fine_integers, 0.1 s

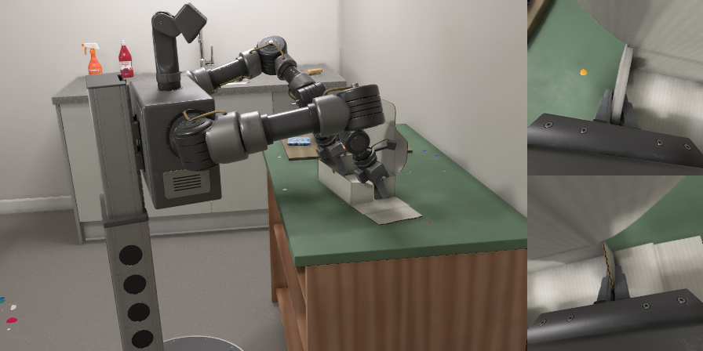R 622 -142 20, 48 1 -88, 1 -100 0, 3. L 595 84 22, 45 6 -89, 1 -100 -6, 13. Base. Camera -154 -1461 652, 28 89 -35, 95 -31 -4
62245,-14157,2017,-30402,-164,-7767,270,59510,8372,2182,-29972,22,-7045,1345,0,0,0

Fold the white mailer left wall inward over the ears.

62566,-14133,1583,-30244,-303,-8126,489,60297,8680,-134,-29522,-93,-8182,1331,10,0,0
